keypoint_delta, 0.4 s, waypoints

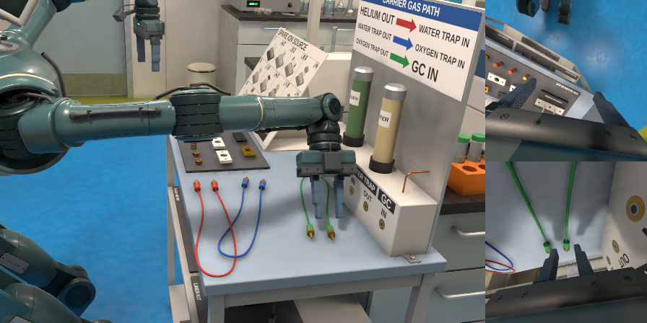R 195 474 833, 8 82 -56, 99 0 13, 31. L -251 323 1377, 0 100 0, -48 0 87, 110. Base. Camera 512, 2 41 91, 100 -5 0

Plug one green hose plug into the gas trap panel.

R503522485497501501497501499 L500500500 B500500500
